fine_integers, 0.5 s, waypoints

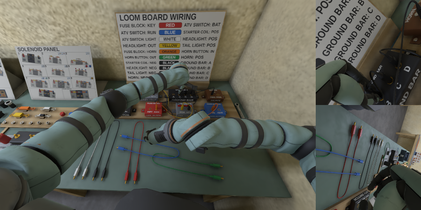R 346 90 146, 71 26 -65, -54 80 -27, 12, tips 14 22 90, 14 57 91, 6 36 63. L 664 36 67, 1 5 -100, -100 7 -1, 0, tips 12 -30 104, 14 -47 106, 5 -38 53. Base. Head 14 43. Camera 119 19 545, 65 18 -74, 24 -97 -2
34586,8993,14647,-7978,21400,-42,1199,1421,2203,9025,1430,5698,9126,550,3626,6294,66424,3576,6691,-21127,22679,387,20,1162,-2958,10437,1377,-4678,10606,524,-3798,5324,0,0,0,2427,7510

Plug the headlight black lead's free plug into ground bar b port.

34662,9034,14613,-7988,21411,-53,1290,1424,2194,9026,1441,5721,9130,549,3673,6274,66451,3676,6293,-21054,22719,434,0,1658,-6159,8838,2070,-1380,8707,519,-3804,5323,8,15,2,2424,7510
